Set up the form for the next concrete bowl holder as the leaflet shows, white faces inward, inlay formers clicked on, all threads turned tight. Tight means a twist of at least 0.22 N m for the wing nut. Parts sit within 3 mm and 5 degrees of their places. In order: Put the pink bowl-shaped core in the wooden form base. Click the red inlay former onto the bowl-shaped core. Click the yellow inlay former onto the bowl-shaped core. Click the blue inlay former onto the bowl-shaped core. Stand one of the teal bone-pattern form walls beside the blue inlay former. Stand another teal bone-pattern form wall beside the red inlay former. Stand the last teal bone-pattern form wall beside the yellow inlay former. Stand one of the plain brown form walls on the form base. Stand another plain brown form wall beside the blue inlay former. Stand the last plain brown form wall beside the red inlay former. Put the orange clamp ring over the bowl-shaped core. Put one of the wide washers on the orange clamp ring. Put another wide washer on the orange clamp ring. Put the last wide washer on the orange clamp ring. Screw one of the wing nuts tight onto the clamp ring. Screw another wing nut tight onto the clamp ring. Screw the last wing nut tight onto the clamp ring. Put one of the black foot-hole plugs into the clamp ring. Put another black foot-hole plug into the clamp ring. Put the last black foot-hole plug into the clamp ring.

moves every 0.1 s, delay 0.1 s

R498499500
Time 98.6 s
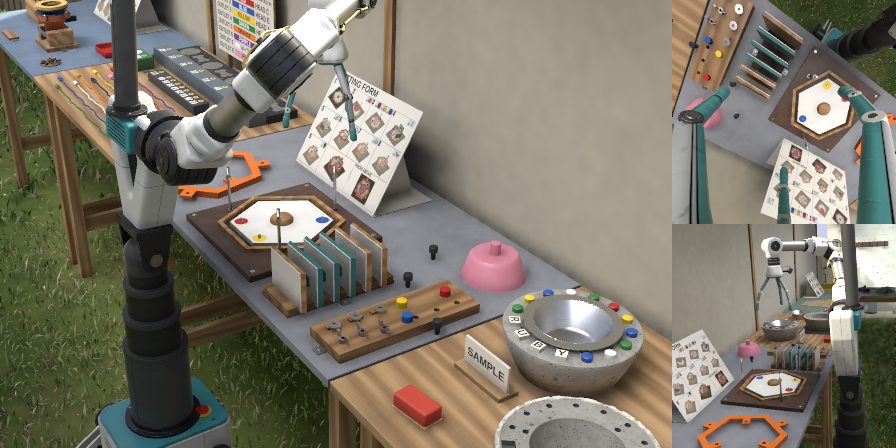C529 R491700735500600500446500584175t500404700i583548700m417548700e469636649

R500500500t500506500i495497500m505497500
R502502500t500512500i490494500m510494500
R503502500t500512500i490494500m510494500
Rt500511500i491495500m509495500
Rt500511500i490495500m510495500
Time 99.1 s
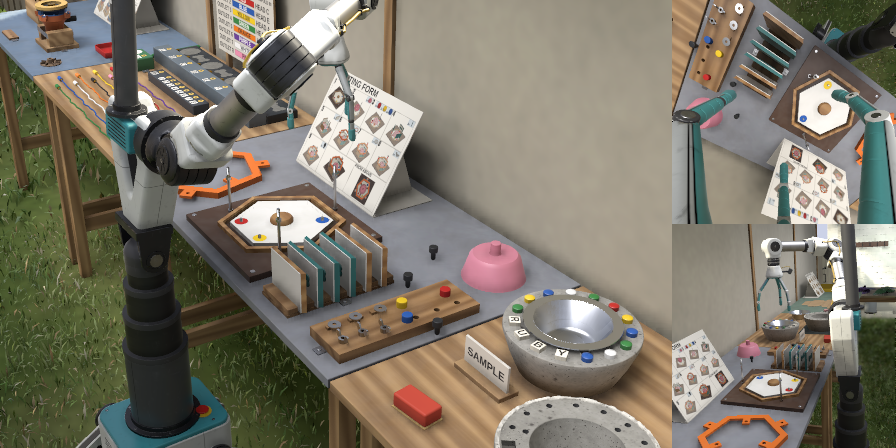C529 R492700735500600500446500584157t500415700i573542700m427542700e469636649

Rt500511500i491495500m509495500
Rt500511500i491495500m509495500
Rt500511500i491494500m509494500
Rt500511500i491494500m509494500
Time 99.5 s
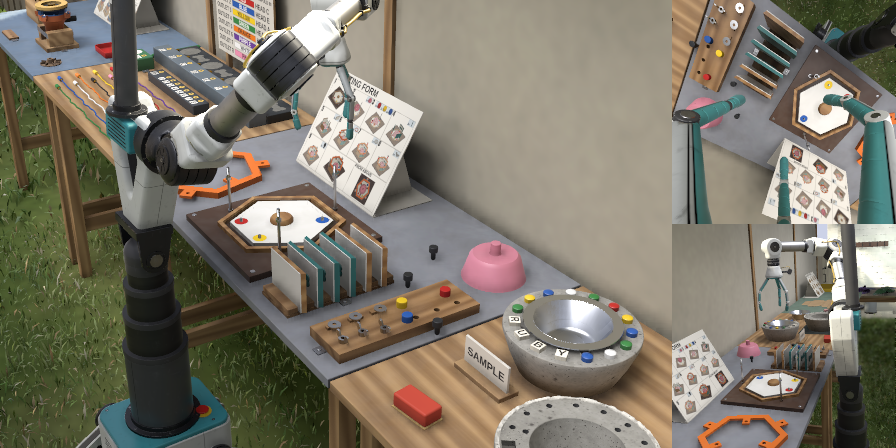C529 R492701735500600500446500584130t500430700i562536700m438536700e469636649

Rt500511500i490494500m510494500
R497498500t500511500i490495500m510495500
R497498501t500511500i490495500m510495500
R497498501t500512500i490494500m510494500
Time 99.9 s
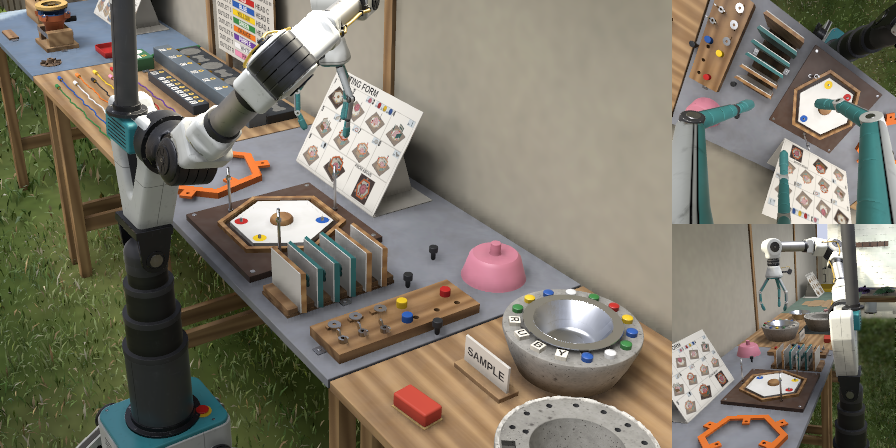C529 R492701734500600500446500584097t500446700i548528700m452528700e469636649

R497498501t500512500i490494500m510494500
Rt500512500i490494500m510494500
Rt500512500i489494500m511494500
Rt500512500i489494500m511494500
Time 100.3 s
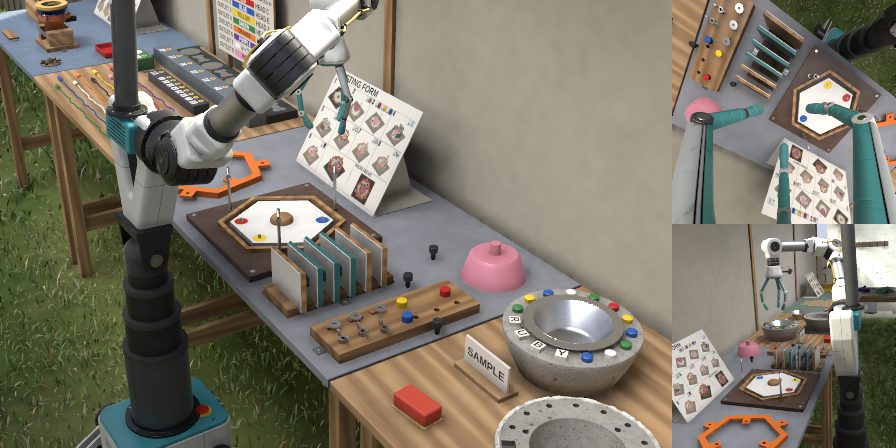C529 R492700735500600500446500584071t500460700i537521700m463521700e469636649

Rt500506500i491495500m509495500
Rt500504500 B498500500
Rt500504499i496497499m504497499 B490498500
Rt500501500i499499500m501499500 B480496500
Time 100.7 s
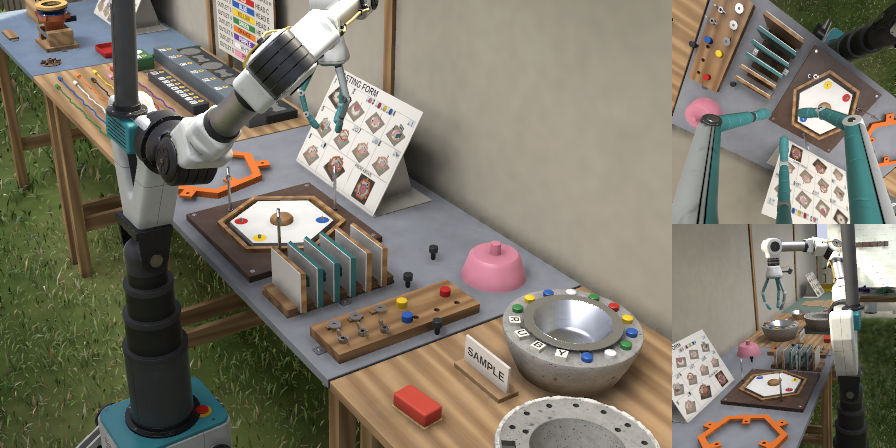C529 R491700735500600500446500584046t500471700i526515700m474515700e469636649

B476495500
B484497500
hold
hold
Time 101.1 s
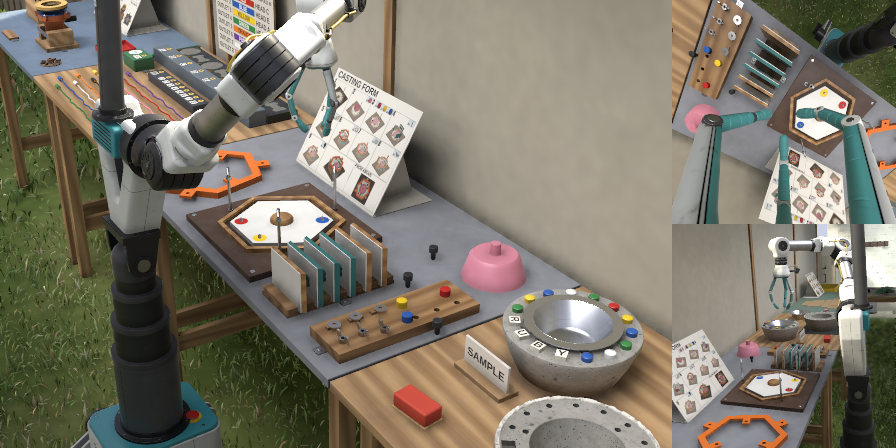C529 R485700728500600501446500584044t500472700i525514700m475514700e463636643

hold
hold
hold
hold
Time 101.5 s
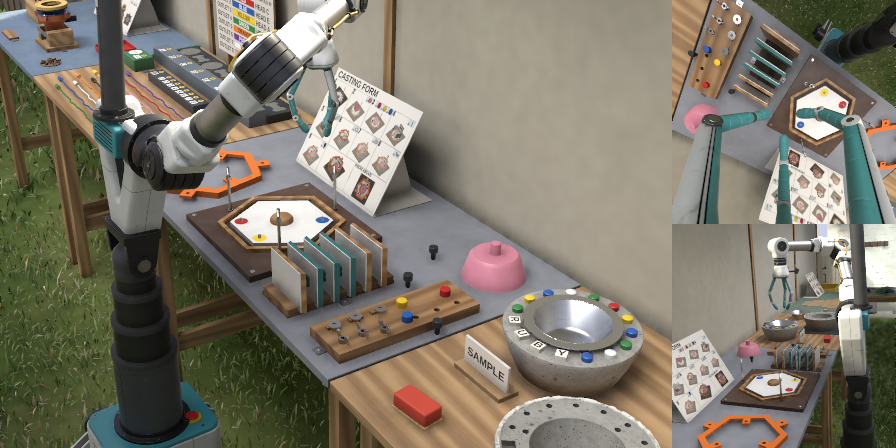C529 R485700729500600500446500584044t500472700i525514700m475514700e463636643

hold
R499498500
R501497498
R506495495502501499500
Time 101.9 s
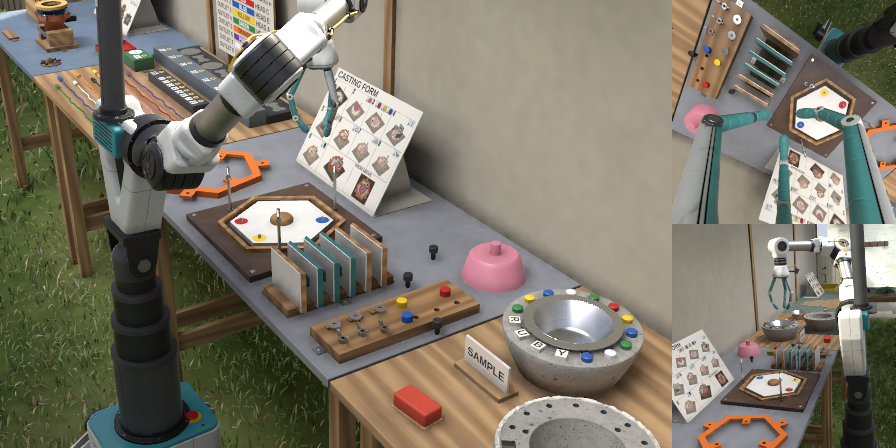C529 R485700729500600500446500584044t500472700i525514700m475514700e463636643

R511493491503502499500e497508486
R517491486505503498500e495510481
R522489481506504498500e494512478
R528488476507504498500e493516473
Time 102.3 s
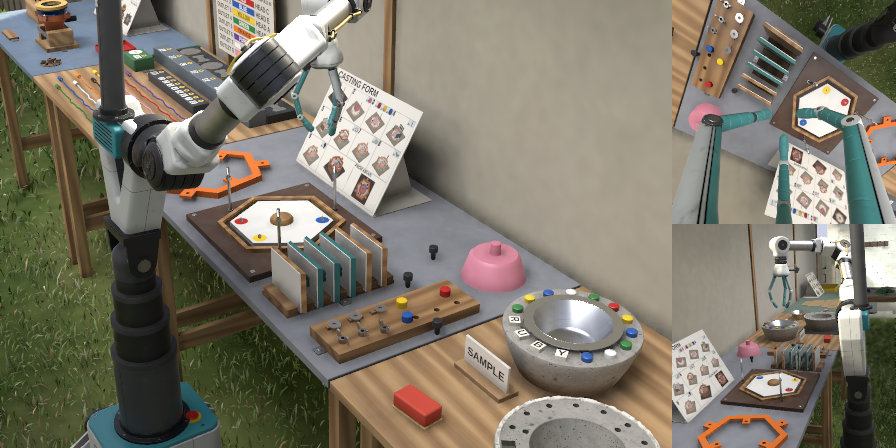C529 R489699727501600503448498585044t500472700i525514700m475514700e462638640

R533487469508505498500e493520470
R537488463509505497500e492524467
R540489458510506497500e491528465
R542492452511506497500e492532465
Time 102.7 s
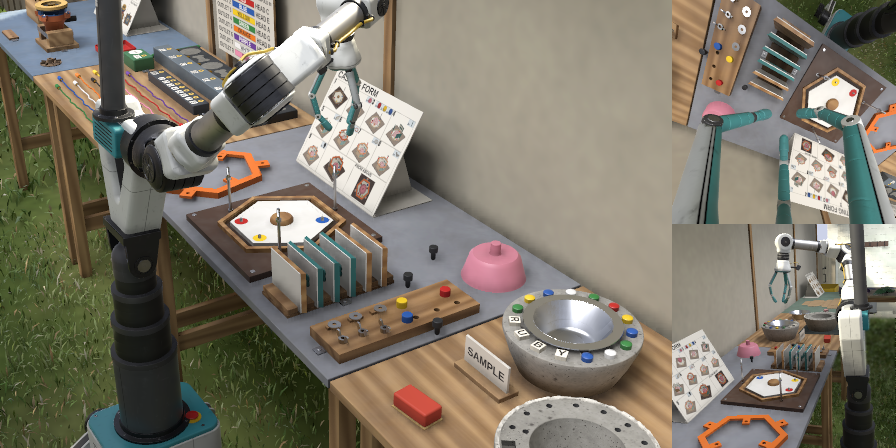C529 R500695718503599512452491587044t500472700i525514700m475514700e459643631

R544496447511506497500e493537464
R544501443511505498500e494542465
R544509441512505498500e497547467
R544517441512504499500e499551470
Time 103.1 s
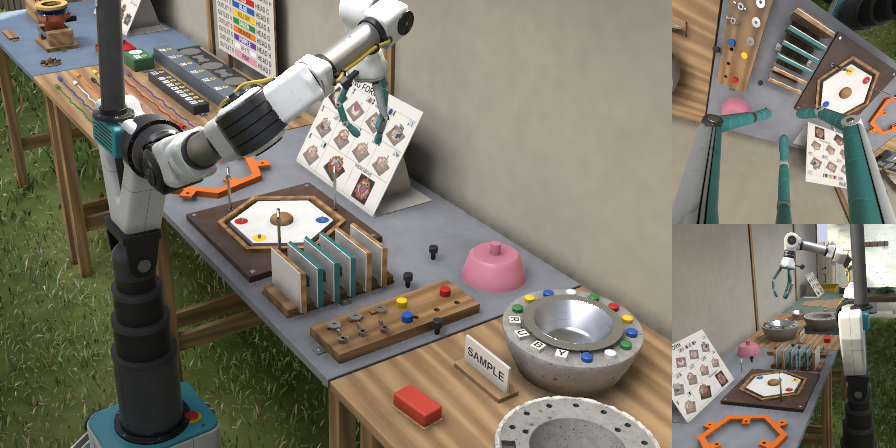C529 R515693702507597525457480588044t500472700i525514700m475514700e456654619

R544526443512503500500e503555474
R542535447511501500500e507558479
R541544454511499501500e511560485
R539552462510497501500e516561492
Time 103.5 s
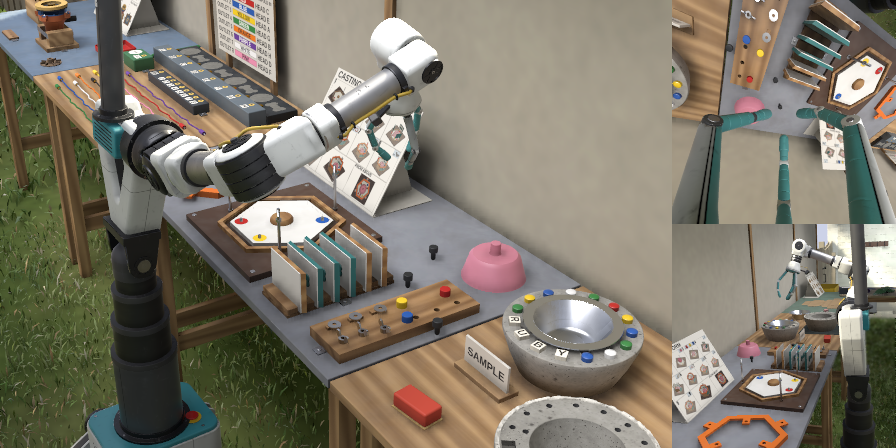C529 R530700683508592539461467586044t500472700i525514700m475514700e456671610

R538559473509495502500e520561499
R536563485508493502500e526560506
R534566498506491502500
R532566511505488501500e535551522
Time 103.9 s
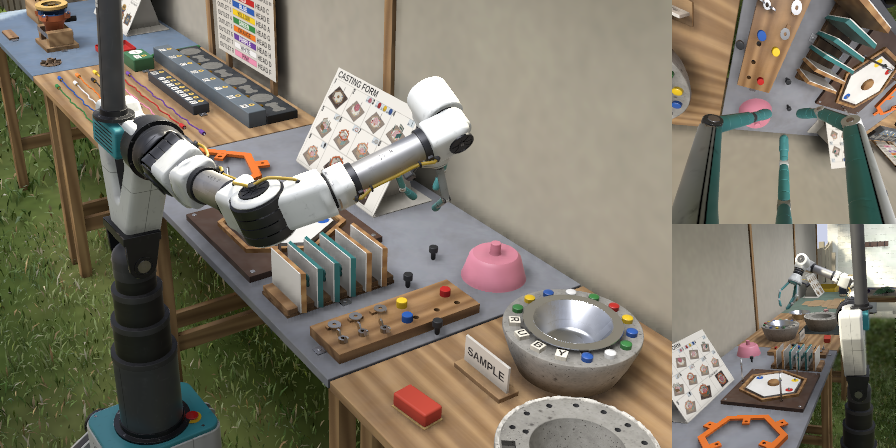C529 R544721673503586551457455578044t500472700i525514700m475514700e465696610

R530564523503486501500e538546530
R528560533502484500500e540538536
R526553542500483499500e542529542
R524545548498481497500e543521547
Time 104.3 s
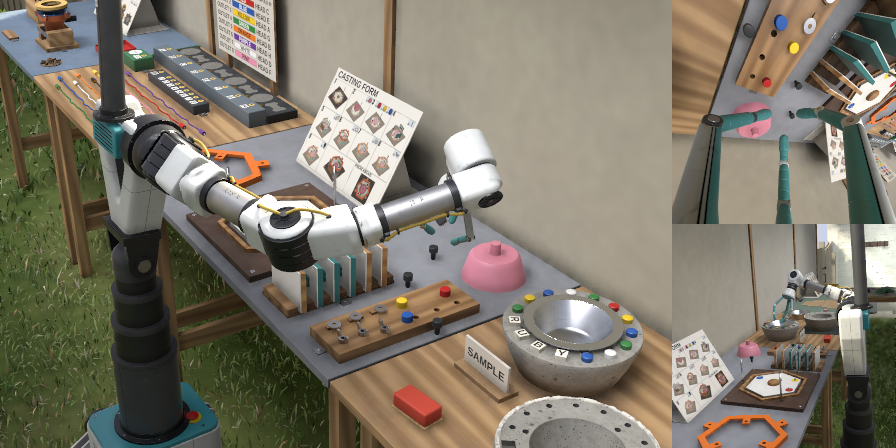C529 R553740678494583555447451569044t500472700i525514700m475514700e474707617

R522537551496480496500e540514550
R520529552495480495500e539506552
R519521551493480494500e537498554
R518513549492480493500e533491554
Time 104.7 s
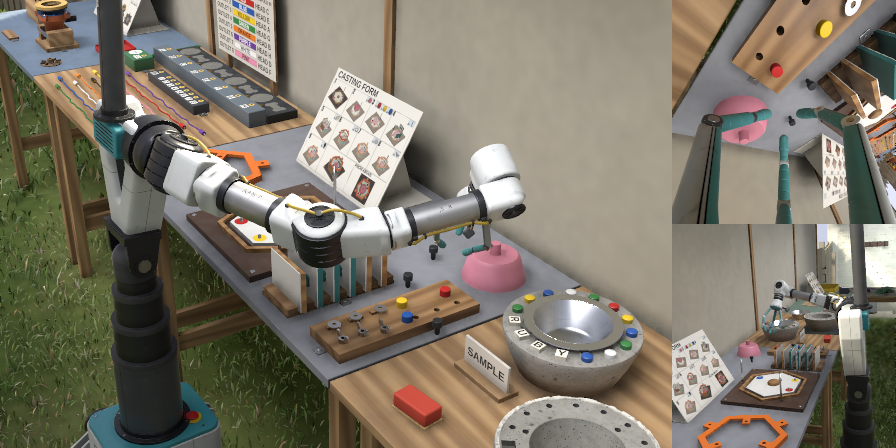C529 R560754694485585550432454557044t500472700i525514700m475514700e487712632

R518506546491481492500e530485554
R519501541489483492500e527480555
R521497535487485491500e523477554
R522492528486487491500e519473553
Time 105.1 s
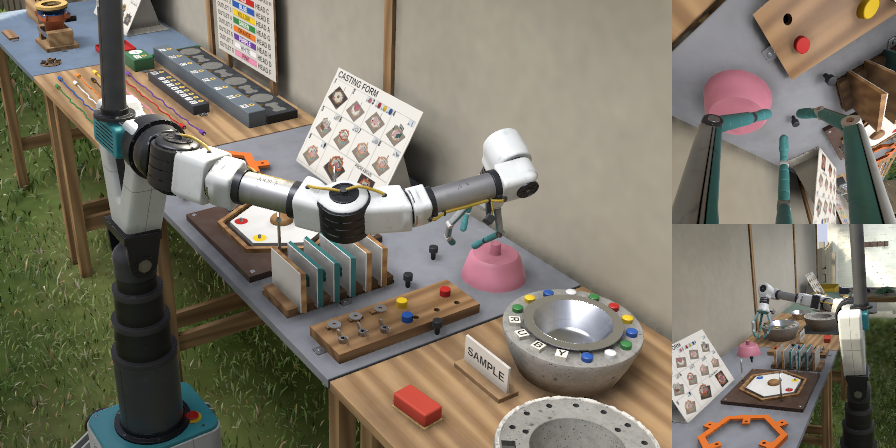C529 R567759708481590538418464544044t500472700i525514700m475514700e497708649

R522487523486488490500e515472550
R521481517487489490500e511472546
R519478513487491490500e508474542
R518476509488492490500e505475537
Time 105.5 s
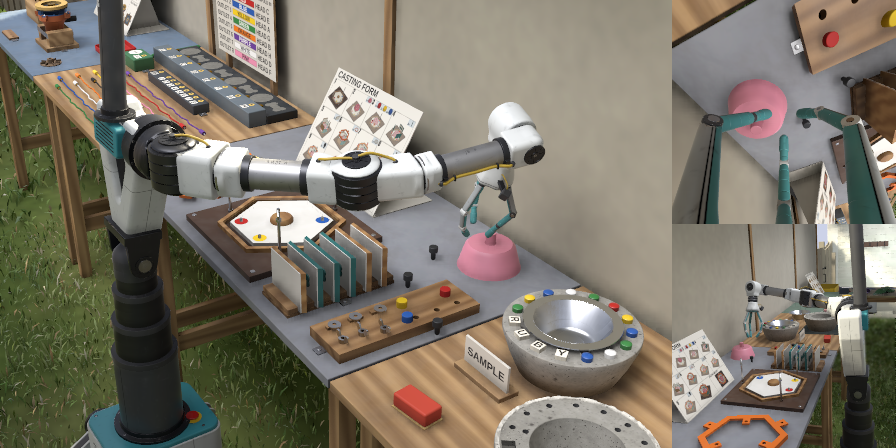C529 R575756716486597522409479535044t500472700i525514700m475514700e503699665

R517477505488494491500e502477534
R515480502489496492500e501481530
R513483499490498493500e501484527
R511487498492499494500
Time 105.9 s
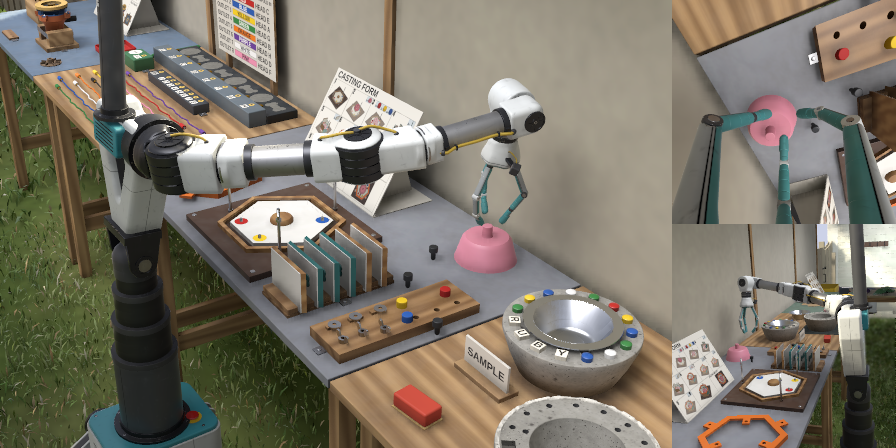C529 R583749717495600506405493530044t500472700i525514700m475514700e505690677

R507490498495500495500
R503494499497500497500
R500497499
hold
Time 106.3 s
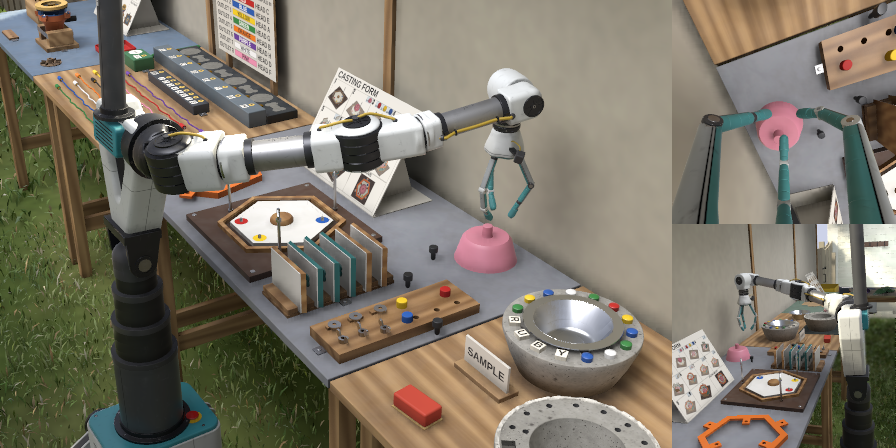C529 R586747716499600501405499530044t500472700i525514700m475514700e504688680

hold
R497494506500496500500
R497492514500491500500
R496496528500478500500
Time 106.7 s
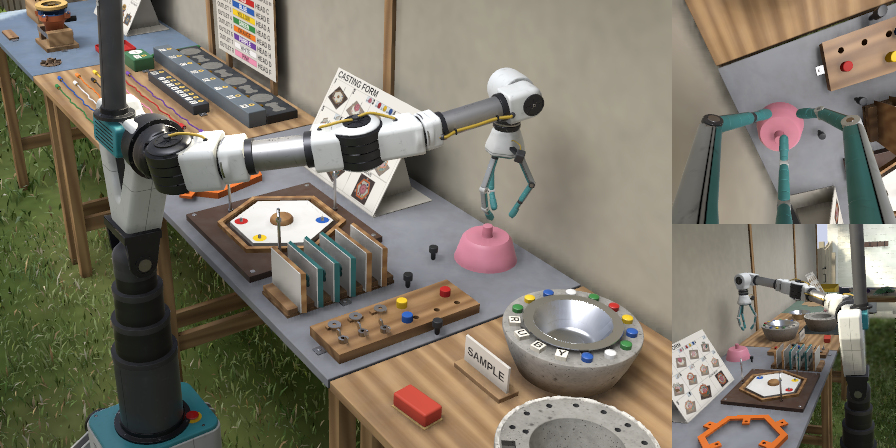C529 R586746716500600500404500528044t500472700i525514700m475514700e505687682

R495503538500465499500
R494511543499456499500
R495517543499454499500
R495519535500463500500
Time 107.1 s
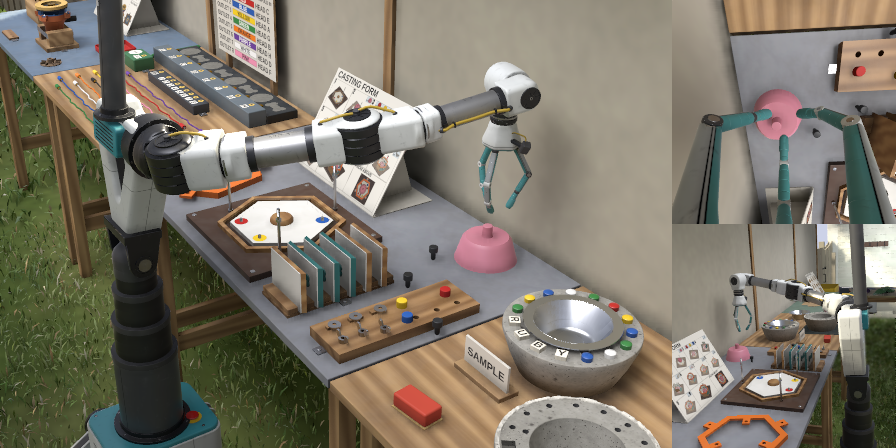C529 R586747726500600500400500497044t500472700i525514700m475514700e505687688

R495519524500475500500
R496513513500487500500
hold
hold
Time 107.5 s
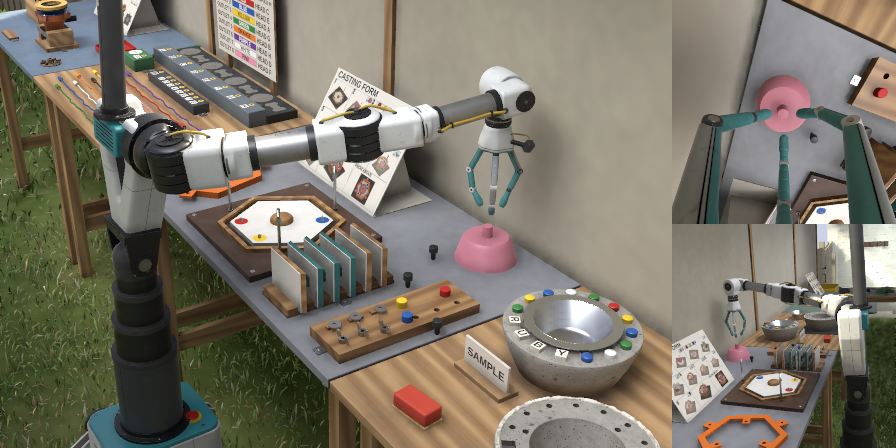C529 R585753735500600499407500463044t500472700i525514700m475514700e505690696

hold
hold
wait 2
R496507500
R495516501
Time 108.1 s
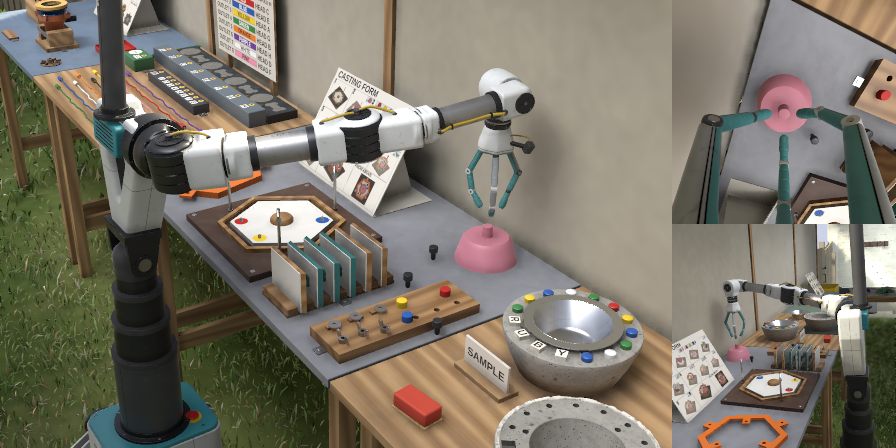C529 R585754736500600499408500462044t500472700i525514700m475514700e505691696

R495527501
R496533501
R496534500
R497529500501500499500
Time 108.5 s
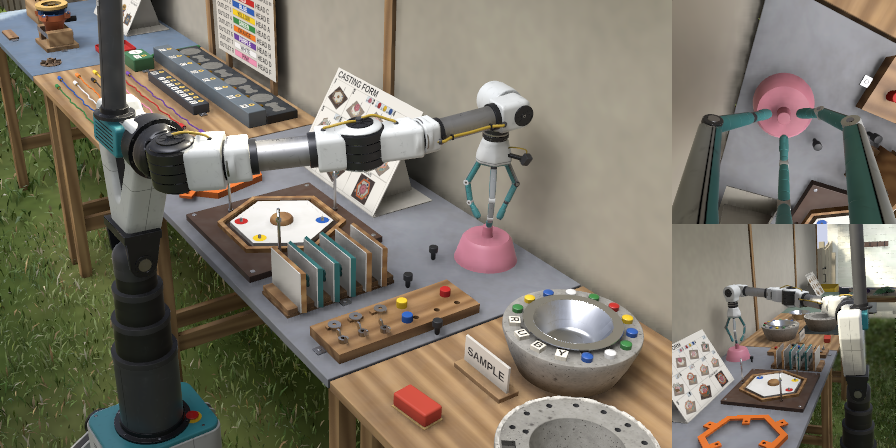C529 R585763736500600499408499462044t500472700i525514700m475514700e505695694

R497519500
hold
R497502500
hold
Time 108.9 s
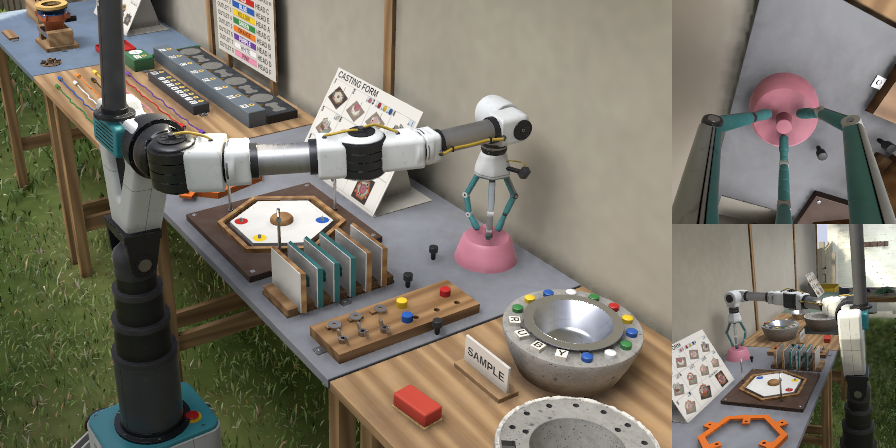C529 R585769736501600500408500462044t500472700i525514700m475514700e506699692

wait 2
Rt500506500i495497500m505497500
hold
Rt500506500i495497500m505497500
Rt500506500i495497500m505497500
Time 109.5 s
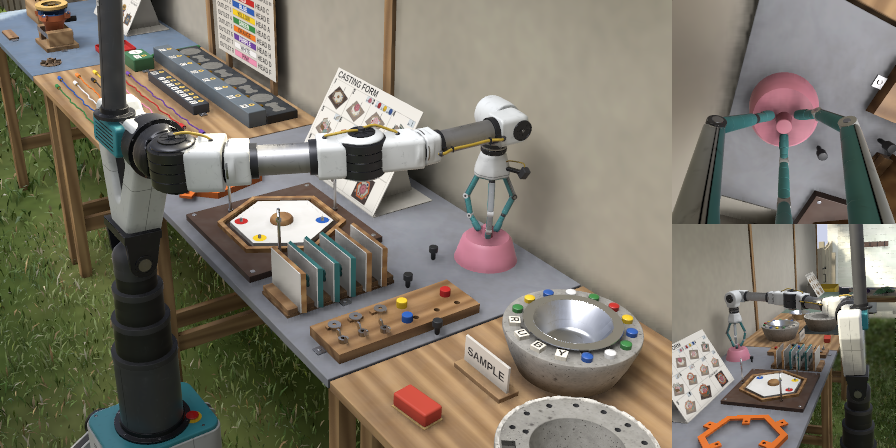C529 R585770736501600500408501462033t500477700i520512700m480512700e506699691

Rt500506500i495497500m505497500
Rt500506500i495497500m505497500
Rt500506500i495497500m505497500
Rt500501500i495497500m501500500
Rt500513495i485492494m515491494
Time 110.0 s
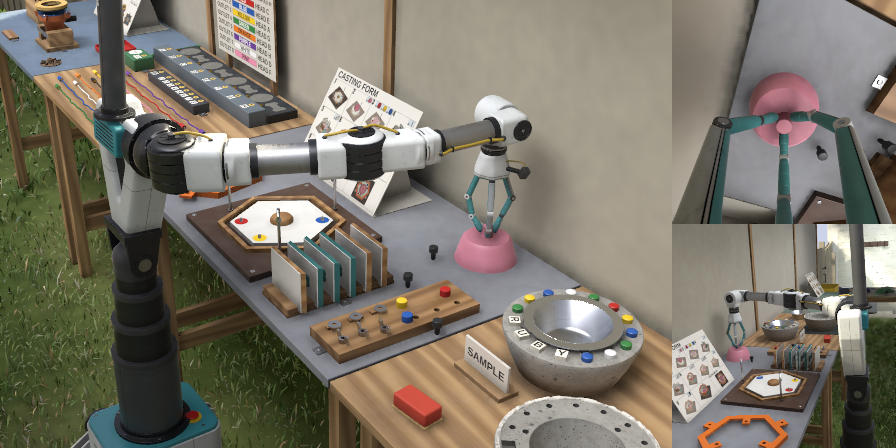C529 R585769736501600500408501462021t500484701i515508700m485509700e506699691

Rt500525489i471483485m530483485
Rt500527489i469482484m532482484
Rt500523491i472483486m529482486
R497492500
R496483501
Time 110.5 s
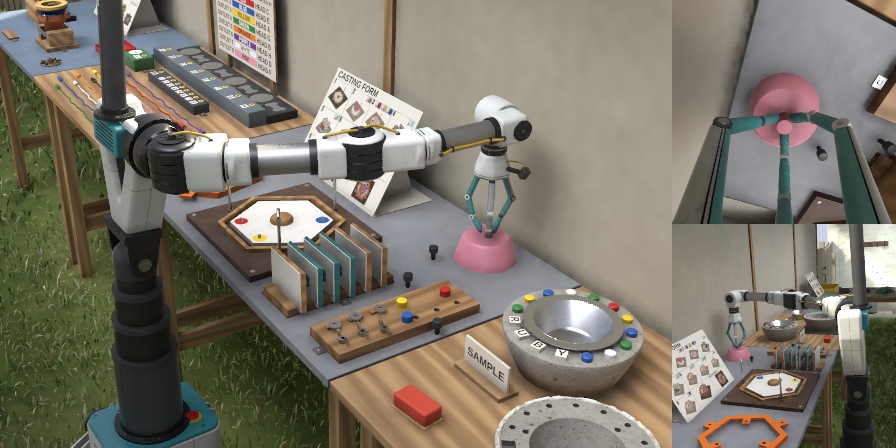C529 R585770736500600500408500462018t500486699i513508699m486509699e506699691

R490469503500499500500t500524491i470481485m530481485
R478456506t500527489i467479482m534479482
R464451509500497500500t500530487i463477479m538477479
R451453512500496500500t500532486i461476478m540476478
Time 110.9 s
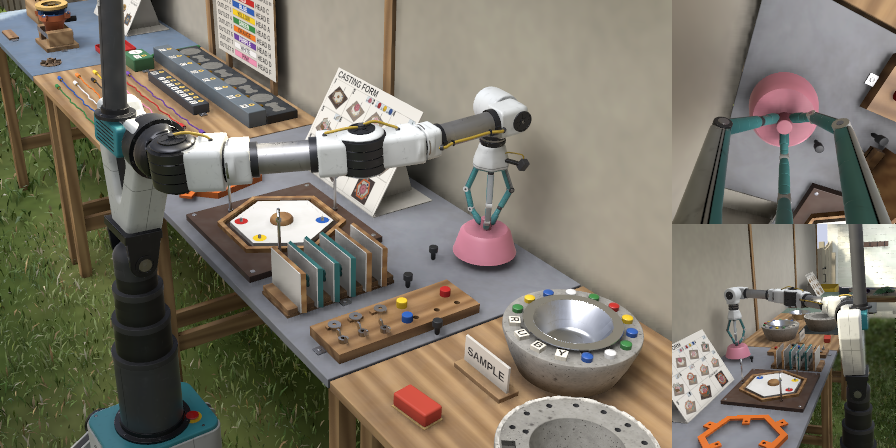C529 R583763737500600500408500461018t500486699i513508699m486508699e506695689

R442461514500494500500
R437468517500493501500t500531486i461476477
R434474518500492501500e495491473
R433478518500492501500
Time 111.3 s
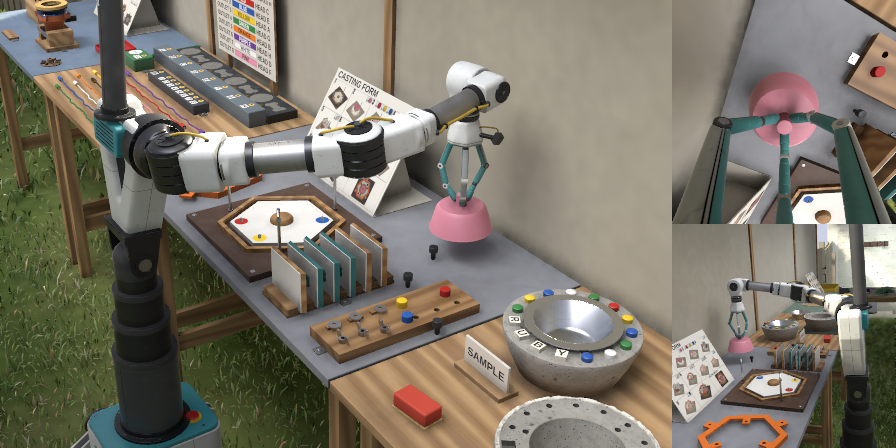C529 R566750742501600500410501456017t500486699i513508699m487509699e504690677

R431482518500491501500
R431485518500491501500
R431486519500491501500t500530487i461475477m539475477
R431488519500491501500
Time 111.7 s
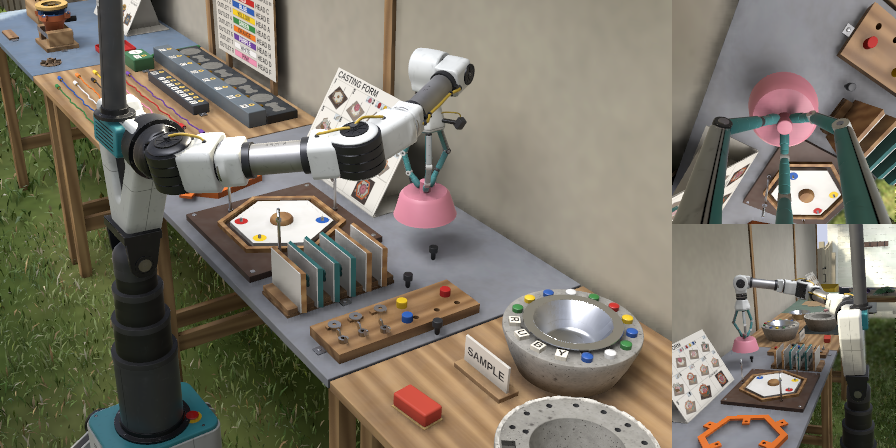C529 R542744749501600500416501447017t500486698i513509699m487509699e503687669

R431489519500491501500
R431490519500491502500
R431491519500491501500
R431492519500491501500e501494509
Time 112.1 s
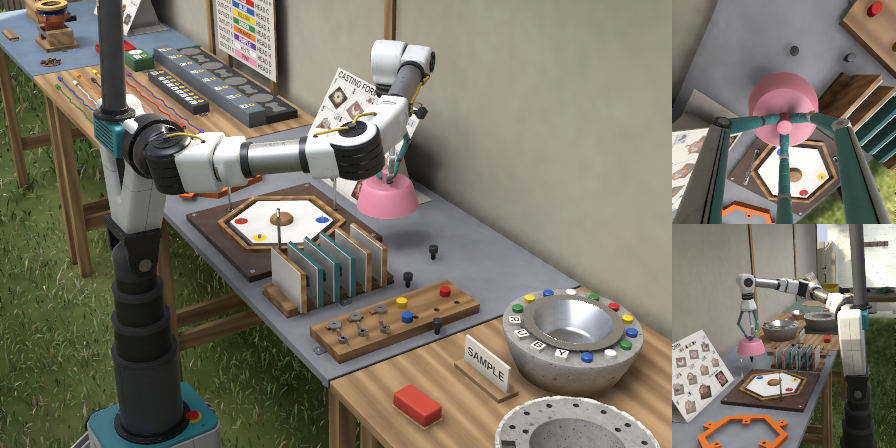C529 R523741754501600500421501439017t500486698i512508699m486509699e503687669

R431494518500491501500e501494511
R431495518500492501500e501493515
R431498518500491501500
R431500519499491501500
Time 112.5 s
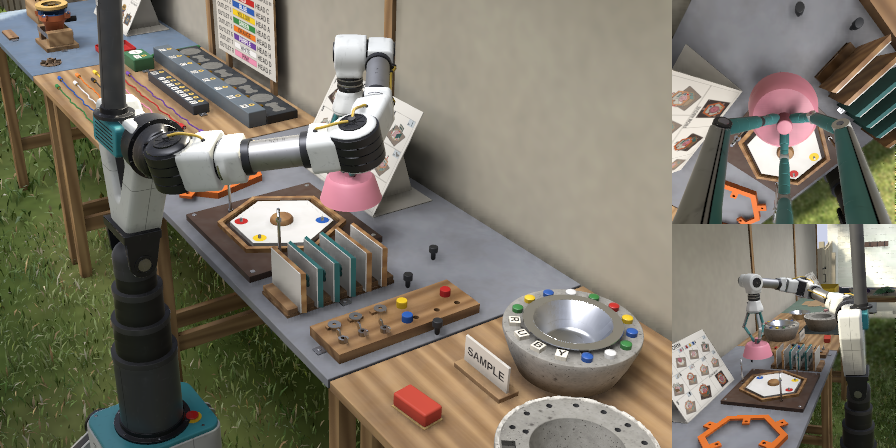C529 R501740760501600500427501432017t500486698i512508699m486509699e503684673

R431504518499492501500
R431508518500493501500
R435515517500494501500
R440524516500495501500
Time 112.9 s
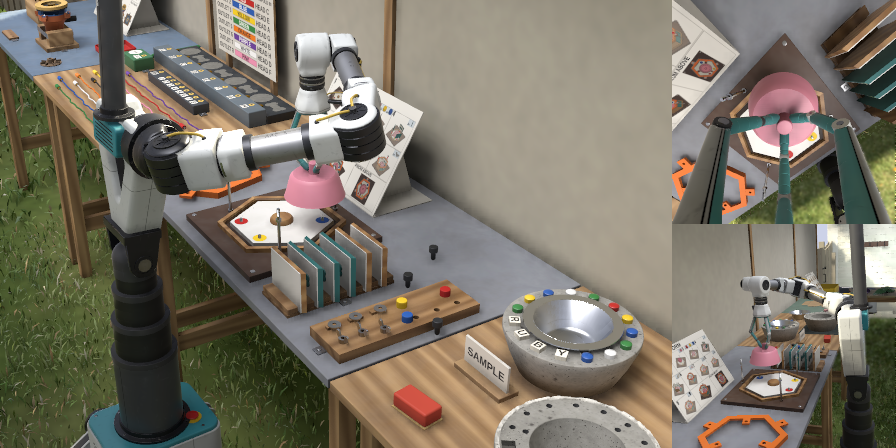C529 R479741766501600500434500425017t500486698i512508699m486508699e504683683

R452530513500496500500
R468532508i462474476m539475477e501510518
R482525504
hold
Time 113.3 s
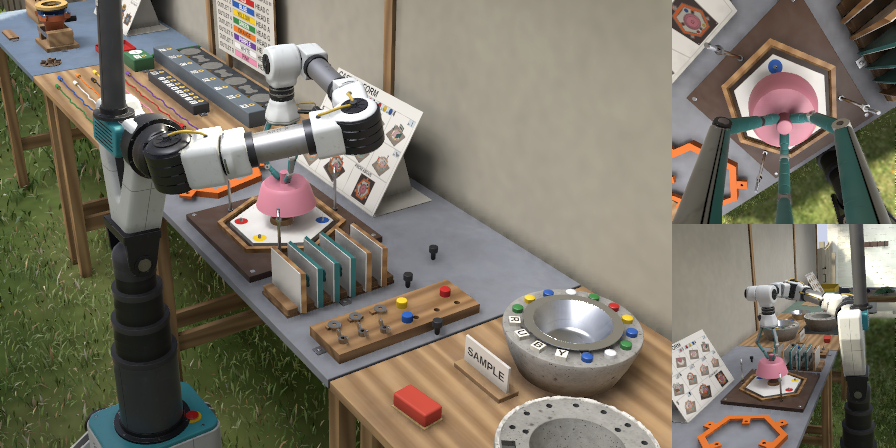C529 R462751771501600500438500422017t500486698i512508699m486508699e504685694

hold
R498500500
hold
hold
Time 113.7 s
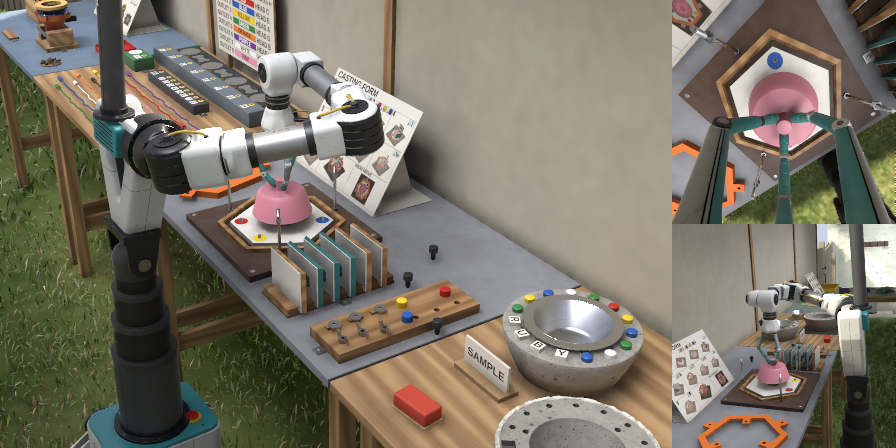C529 R461754771501600500438500422017t500486699i512508699m486508699e504686695

hold
hold
R496502502
R495507502
R495512502
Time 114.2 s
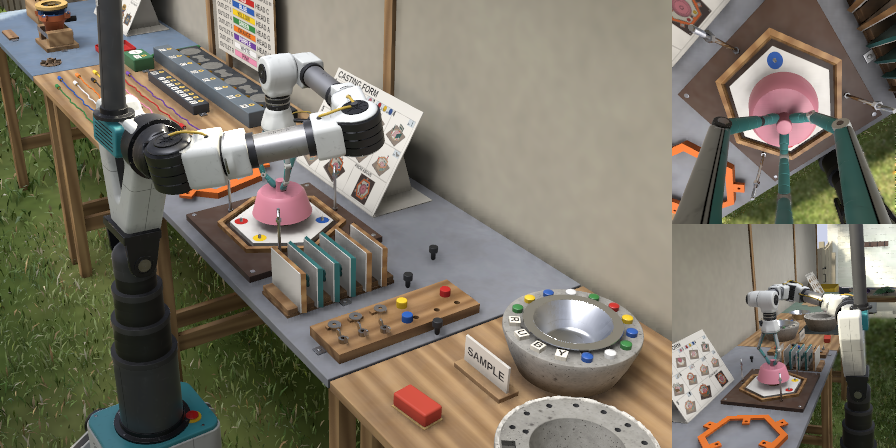C529 R460755772500600500438500422017t500486699i512508699m486508699e504686695

R497514502
R498515501
R498514501
R498509500
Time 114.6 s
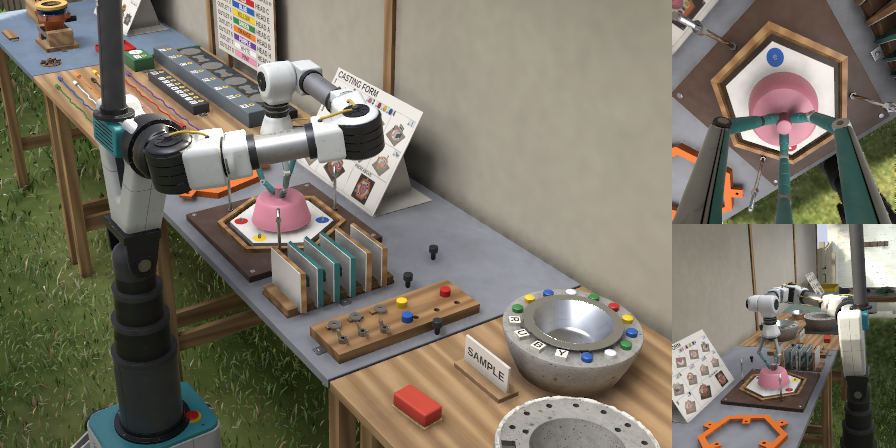C529 R460760772500600500438500422017t500486699i512508699m486508699e505689696

R498504500
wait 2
R498500500t500524491i471481485m530482485
Rt500508497i490493496m511494496
R498499500t500499500i501500500m499500500
Rt500499500i501501500m499501500
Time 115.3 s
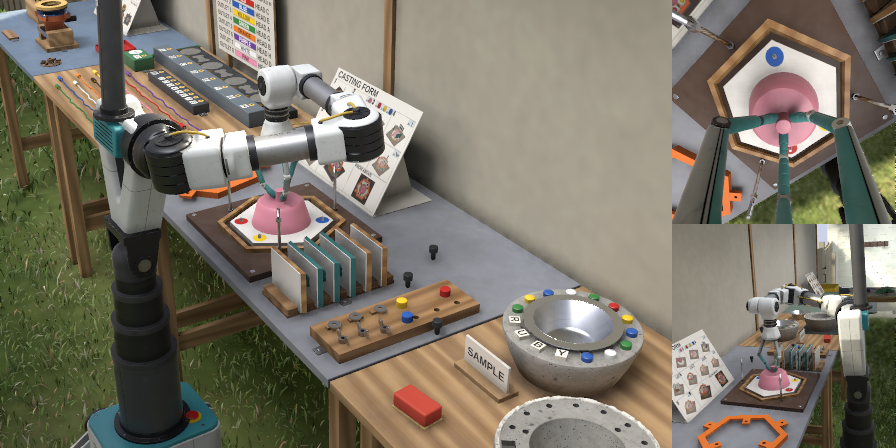C529 R460762772500600500438500422022t500482699i515508699m485508699e505690696

Rt500499500i501501500m499501500
R498498501t500499500i501501500m499501500
R498489500t500495500i505503500m495503500
R501478499t500492500i507504500m494504500
R515468493t500494500
R530466485t500498500
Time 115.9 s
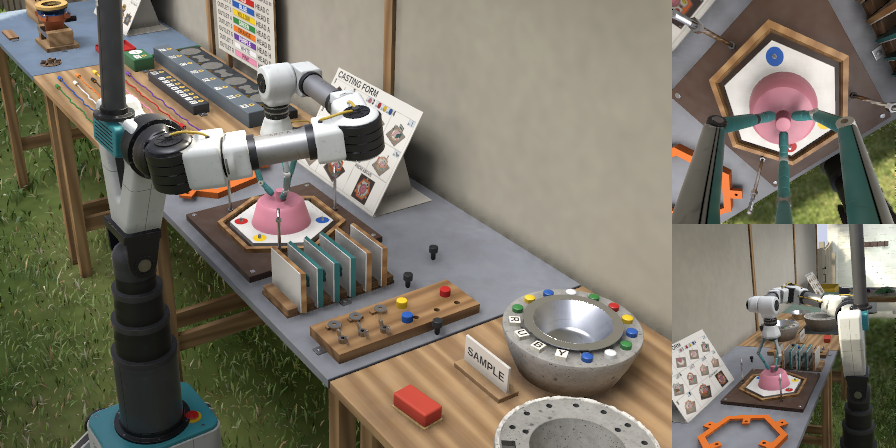C529 R460760772500600500438500422032t500477699i519511699m481511699e505689696

R546473476
R555484470
R559496466
R560503464e495510442
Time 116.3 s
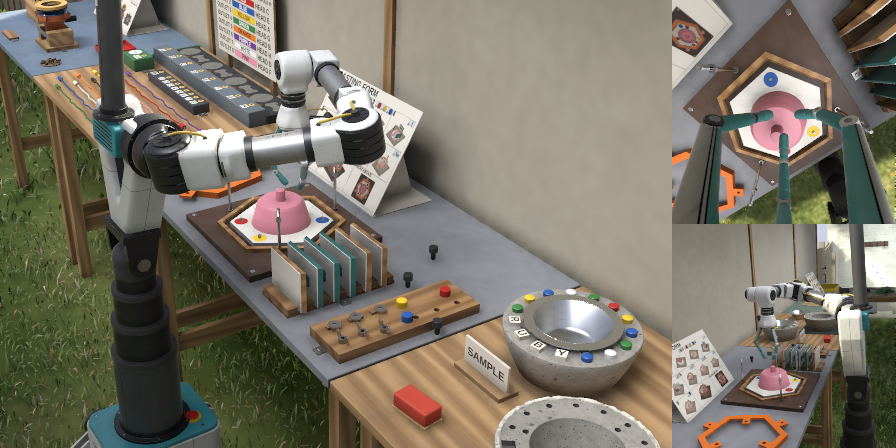C529 R472751766500600500438500422038t500475699i522512699m478512699e505687684

R558507462e492509444
R557508461
R556508459500499499500
R555509457
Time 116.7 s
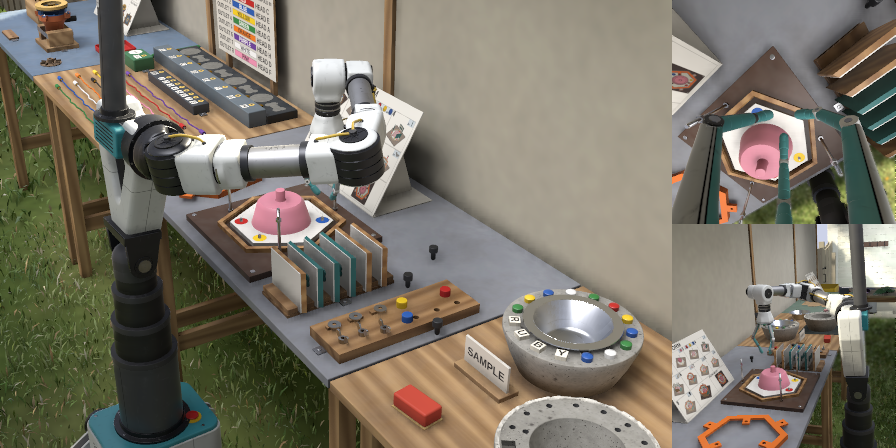C529 R492753753500600500438500422038t500475699i522512699m478512699e502690666

R554510455
R553509454
R551509453
R550509452
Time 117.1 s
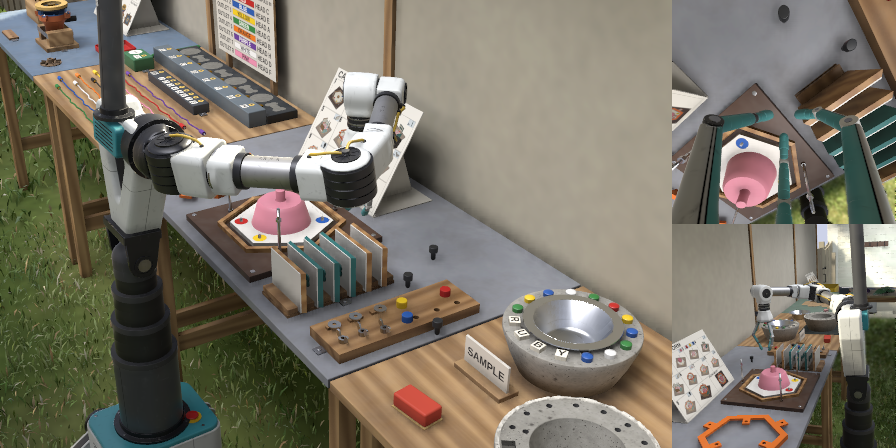C529 R511756739500600501438500421038t500475699i522512699m478512699e498694651

R549509450
R547510448499499499500e484505470
R545510447e484503472
R544510446
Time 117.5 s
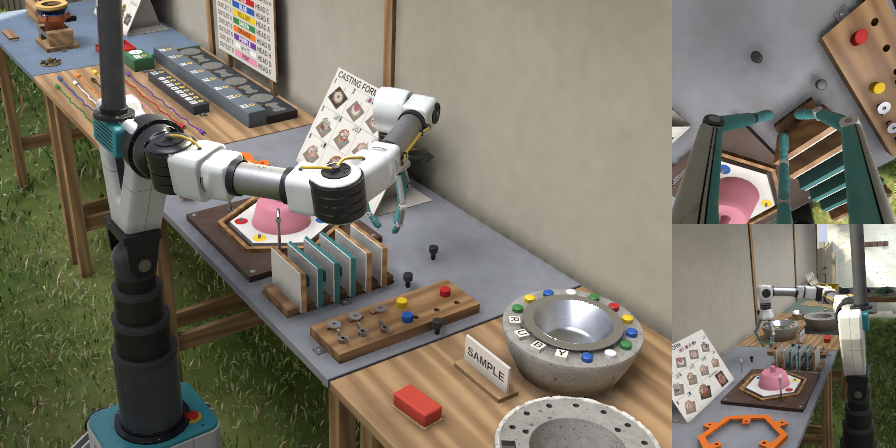C529 R527760722500600500439500421038t500475699i522512699m478512699e493697641

R543511445
R542511444
R539512443
R535513445
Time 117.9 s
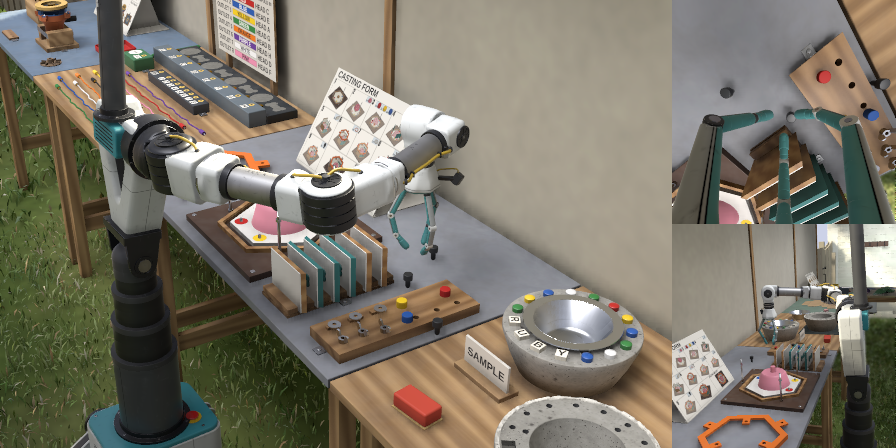C529 R542764704500600500439500421038t500475699i522512699m478512699e488698633

R528514453
R521513465
R512509479
hold
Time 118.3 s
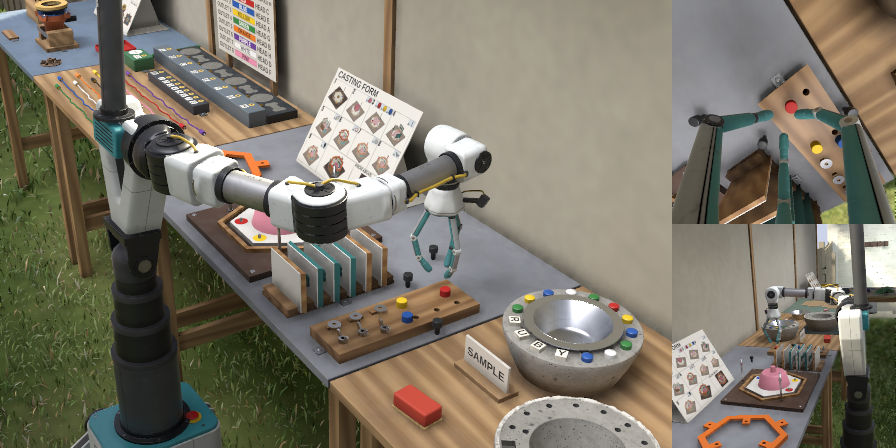C529 R552768688500600500439500421038t500475699i522512699m478512699e485700629

hold
hold
R498498500500500500500
hold
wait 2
